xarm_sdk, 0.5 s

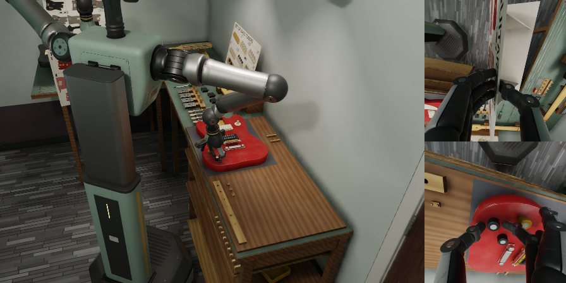R 212 -346 76, 15 -8 -99, 57 82 2, 29, tips 0 -27 145, 23 83 143, 0 20 147, -23 83 142. L 435 412 401, 5 5 -100, 72 69 8, 0, tips 0 9 144, 23 -6 146, 0 -6 146, -23 -6 145. Base. Camera -1059 -747 1122, 77 26 -59, 33 -94 2
right.set_servo_cartesian([212.4, -345.5, 76.2, 178.8, 9.8, 145.0])
right.set_gripper_position(195)
right.move_thumb(0.0, -27.1, 145.5)
right.move_index(23.0, 82.9, 142.7)
right.move_middle(0.0, 19.6, 146.6)
right.move_ring(-23.0, 82.7, 142.2)
left.set_servo_cartesian([434.8, 412.2, 400.6, 175.7, 0.1, 134.2])
left.set_gripper_position(0)
left.move_thumb(0.0, 9.1, 143.7)
left.move_index(23.0, -6.4, 145.7)
left.move_middle(0.0, -6.1, 145.6)
left.move_ring(-23.0, -5.8, 145.4)
base.move(0.0, 0.0, 0.0)

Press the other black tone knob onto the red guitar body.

right.set_servo_cartesian([211.7, -347.2, 88.3, 178.7, 9.8, 145.0])
right.set_gripper_position(209)
right.move_thumb(0.0, -25.8, 144.9)
right.move_index(23.0, 101.8, 129.9)
right.move_middle(0.0, 22.6, 146.6)
right.move_ring(-23.0, 102.0, 129.3)
left.set_servo_cartesian([434.8, 412.2, 401.5, 175.6, 0.1, 134.2])
left.move_thumb(0.0, -12.7, 130.9)
left.move_index(23.0, 6.8, 139.5)
left.move_middle(0.0, 7.9, 138.6)
left.move_ring(-23.0, 8.5, 138.1)
base.move(-0.1, -0.1, 0.0)
